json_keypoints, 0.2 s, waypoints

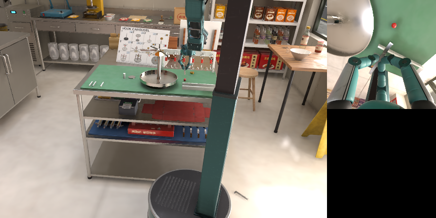R 194 -430 942, 3 4 -100, -98 -20 -4, 3, tips 0 -15 152, 6 4 148, -6 4 148. Base. Camera -189 1199 1558, 27 -83 -49, -94 -33 4
{"arm": {"points": [189.8, -435.2, 1061.9, 205.0, -427.7, 942.6, 182.3, -432.4, 941.7], "thumb": [0.0, -15.2, 151.8], "index": [6.3, 3.6, 148.1], "middle": [-6.2, 3.6, 148.5]}, "base": [0.0, 0.0, 0.000]}

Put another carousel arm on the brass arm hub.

{"arm": {"points": [227.9, -450.0, 1109.6, 244.8, -442.0, 990.7, 225.0, -444.9, 989.4], "thumb": [0.0, 0.4, 143.2], "index": [-6.3, -3.1, 139.7], "middle": [6.4, -4.2, 140.0]}}
